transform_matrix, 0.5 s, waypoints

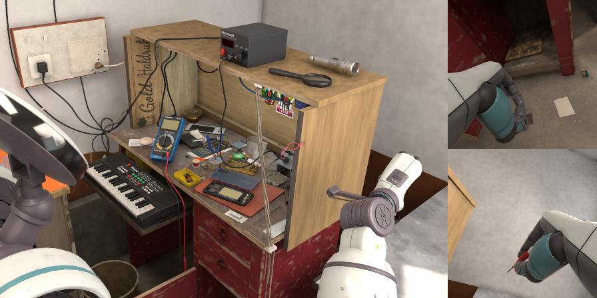R 980 -313 1023, 83 22 -52, 55 -14 82, 0, tips 21 43 153, 24 70 155, 9 56 79. L 566 78 179, 5 -9 -100, -89 -45 0, 0, tips 24 -50 132, 28 -66 135, 9 -55 84. Base. Camera 19 -733 1592, 58 66 -47, 76 -65 3
right matrix: -0.107 0.554 0.826 0.980 0.966 -0.139 0.219 -0.313 0.236 0.821 -0.520 1.023; gripper: 0.000; thumb: 0.021 0.043 0.153; index: 0.024 0.070 0.155; middle: 0.009 0.056 0.079
left matrix: 0.449 -0.892 0.048 0.566 -0.888 -0.451 -0.086 0.078 0.099 -0.004 -0.995 0.179; gripper: 0.000; thumb: 0.024 -0.050 0.132; index: 0.028 -0.066 0.135; middle: 0.009 -0.055 0.084
base: 0.000 0.000 0.000

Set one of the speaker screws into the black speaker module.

right matrix: -0.108 0.555 0.824 0.980 0.966 -0.138 0.220 -0.312 0.236 0.820 -0.522 1.024; thumb: 0.023 0.052 0.150; index: 0.026 0.062 0.153
left matrix: 0.448 -0.893 0.047 0.565 -0.888 -0.451 -0.086 0.078 0.098 -0.003 -0.995 0.214; thumb: 0.024 -0.051 0.131; index: 0.028 -0.064 0.134
